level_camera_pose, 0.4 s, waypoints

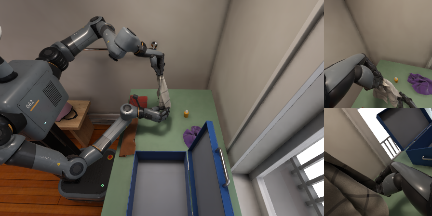R 14 681 580, 73 27 63, 66 -1 -75, 0, tips 16 39 124, 24 52 125, 6 50 126, -13 48 121. L -15 473 640, 25 94 -25, -72 1 -70, 0, tips 15 -37 124, 23 -44 123, 6 -51 125, -13 -47 121. Base. Camera 825, -2 76 65, 100 2 0
R503670395573527563566499425000t500500500i500500500m500500500r500500500 L496618410525594475428501430000t500500500i500500500m500500500r500500500 B500500500

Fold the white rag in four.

Rt503520493i499488495m500492496 Lt504479492i499507497m500507496
